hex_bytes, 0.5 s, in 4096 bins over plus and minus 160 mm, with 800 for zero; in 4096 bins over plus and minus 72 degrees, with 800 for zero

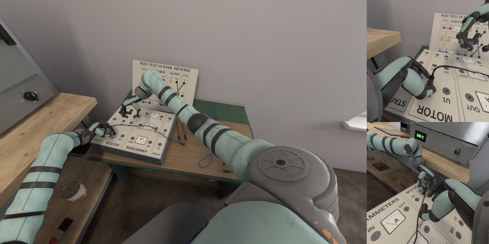R -205 439 389, 2 88 -47, -100 0 -6, 12, tips 14 22 90, 14 57 92, 5 37 63. L -297 507 361, 70 66 29, 39 -1 -92, 2, tips 14 -28 91, 15 -47 92, 6 -37 54. Base. Head -36 41. Camera 612, 7 75 66, 100 -9 0

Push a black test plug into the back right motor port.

800800800800800800D9F8008008008008008008008008007BB815824800800800FFF8127A07D282185F7BD800800800800800800800800
